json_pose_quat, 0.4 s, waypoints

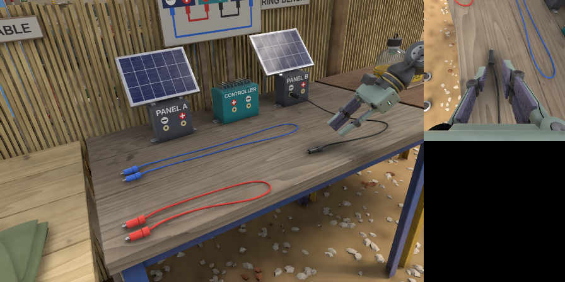R 624 -159 72, 30 66 -69, 95 -21 22, 28. Base. Camera 142 442 412, 82 -35 -45, -44 -90 -10
{"arm": {"position": [0.624, -0.159, 0.072], "rotation": [0.159, -0.687, -0.610, -0.361], "gripper": 0.028}, "base": [0.000, 0.000, 0.000]}

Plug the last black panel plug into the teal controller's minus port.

{"arm": {"position": [0.637, -0.112, 0.025], "rotation": [0.150, -0.697, -0.600, -0.363]}}
